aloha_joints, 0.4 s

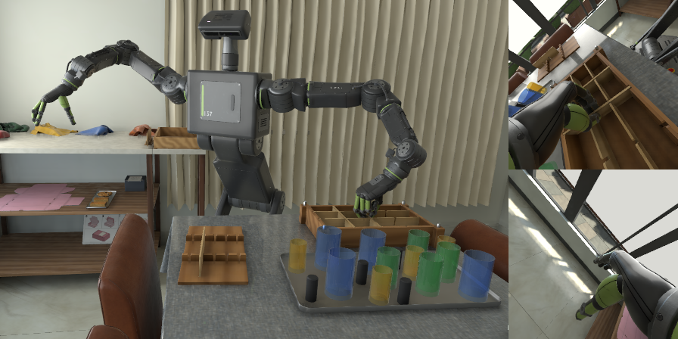R joints 31 120 -37 119 77 -55 63, 354 -524 1008, 0 0 -100, 78 -63 0, 96, tips 15 -12 123, 21 106 124, 4 106 125, -13 107 122, -28 104 102. L joints 51 98 -84 75 141 -69 -107, 256 572 808, -8 3 -100, -42 91 6, 0, tips 16 -40 124, 22 -56 122, 4 -55 123, -10 -40 66, -22 -39 59. Torso joints 375. Base. Camera 1454 669 1219, -91 -35 -24, -37 93 4
[0.892, 1.711, -1.472, 1.314, 2.464, -1.203, -1.860, 0.00, 0.016, -0.040, 0.124, 0.022, -0.056, 0.122, 0.004, -0.055, 0.123, -0.010, -0.040, 0.066, -0.022, -0.039, 0.059, 0.542, 2.086, -0.647, 2.082, 1.351, -0.953, 1.104, 1.00, 0.015, -0.012, 0.123, 0.021, 0.106, 0.124, 0.004, 0.106, 0.125, -0.013, 0.107, 0.122, -0.028, 0.104, 0.102, 0.375, 0.000, 0.000, 0.000]

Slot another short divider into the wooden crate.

[0.890, 1.710, -1.475, 1.313, 2.465, -1.201, -1.863, 0.09, 0.016, -0.035, 0.124, 0.022, -0.059, 0.123, 0.004, -0.059, 0.123, -0.010, -0.040, 0.066, -0.021, -0.039, 0.059, 0.542, 2.086, -0.647, 2.082, 1.351, -0.953, 1.104, 1.00, 0.015, -0.012, 0.123, 0.021, 0.106, 0.124, 0.004, 0.106, 0.125, -0.013, 0.107, 0.122, -0.028, 0.104, 0.102, 0.375, 0.000, 0.000, 0.000]
